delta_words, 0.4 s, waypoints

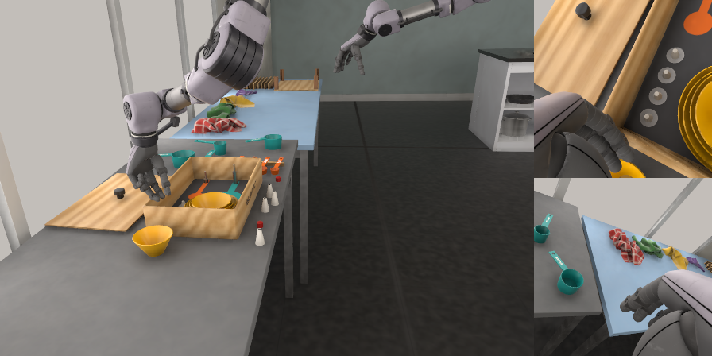R 300 233 1579, 0 100 0, -66 0 75, 96, tips 15 -12 123, 26 105 124, 5 106 125, -16 106 122, -40 102 103. L -283 432 963, 41 85 -33, 66 -53 -54, 27, tips 15 -27 124, 22 -69 125, 5 -68 125, -11 -40 66, -27 -38 59. Base. Camera 573, -1 38 92, 100 4 0

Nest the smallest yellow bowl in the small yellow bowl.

R right 0 tipaway 0 L left 61 down 34 near 22 tipaway 0 close 1t499500500i500501500m500500500r500500501l500500501 B500500500
